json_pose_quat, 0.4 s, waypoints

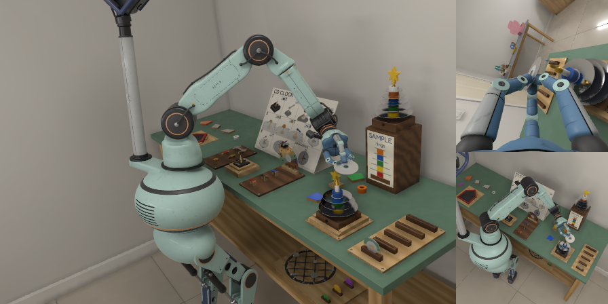R 151 -556 187, -69 -70 -21, 15 14 -98, 0, tips 0 -8 146, 6 4 146, -6 4 146. Base. Camera -850 -1127 742, 62 68 -39, 68 -71 -15
{"arm": {"position": [0.151, -0.556, 0.187], "rotation": [0.236, -0.299, -0.717, 0.584], "gripper": 0.000, "thumb": [0.000, -0.008, 0.146], "index": [0.006, 0.004, 0.146], "middle": [-0.006, 0.004, 0.146]}, "base": [0.000, 0.000, 0.000]}

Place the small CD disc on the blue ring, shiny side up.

{"arm": {"position": [0.136, -0.540, 0.171], "rotation": [0.240, -0.299, -0.715, 0.584], "thumb": [0.000, 0.006, 0.139], "index": [-0.006, -0.008, 0.136], "middle": [0.007, -0.007, 0.136]}}
